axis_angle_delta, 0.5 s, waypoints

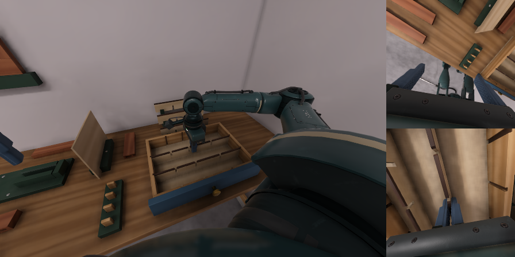R 382 -286 41, 0 -1 -100, 95 -31 0, 5. L 386 149 271, 0 0 -100, 0 -100 0, 110. Base. Camera 96 -54 437, 61 -49 -62, -63 -78 0

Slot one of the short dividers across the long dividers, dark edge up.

right position: 0.0 0.0 -0.2; gripper: 1.6
left position: 0.0 0.0 0.0
base: 0.0 0.0 0.0
